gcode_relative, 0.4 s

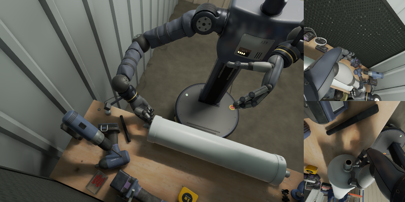R 514 -317 57, 40 91 -12, -15 -6 -99, 15, tips 18 27 107, 17 71 108, 7 44 73, -10 39 63, -21 38 58. L 456 -98 405, 30 -91 -30, -92 -35 15, 96, tips 15 12 123, 21 -106 124, 4 -106 125, -13 -107 122, -28 -104 102. Camera 815 -226 881, -44 -14 -89, -31 95 1

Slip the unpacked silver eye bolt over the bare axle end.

T1 G91 G1 X-5.6 Y-12.1 Z4.8 A-0.3 B0.1 C0.0 S13.7
T1 M100 (index) 0.1 -2.1 -0.1
T1 M100 (ring) 0.1 0.9 1.6
T1 M100 (little) -0.7 0.3 1.0
